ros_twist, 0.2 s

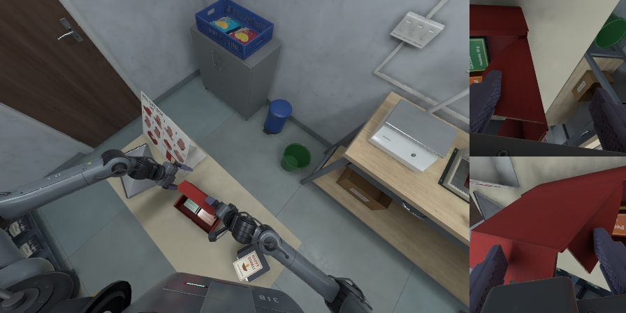R 245 99 204, 29 61 -74, -47 -58 -67, 94. L 351 273 184, 10 -51 -85, 85 -41 34, 94. Base. Head 9 69. Camera 215 8 916, 36 5 -93, 15 -99 0

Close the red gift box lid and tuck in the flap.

right_twist: {linear: {x: -0.090, y: 0.056, z: -0.054}, angular: {x: 0.00, y: 0.00, z: 0.00}}
right_gripper: {position: 0.094}
left_twist: {linear: {x: -0.054, y: 0.022, z: -0.035}, angular: {x: 0.00, y: 0.00, z: 0.00}}
left_gripper: {position: 0.094}
cmd_vel: {linear: {x: 0.000, y: 0.000}, angular: {z: 0.00}}
head: {pan: 0.00, tilt: 0.00}
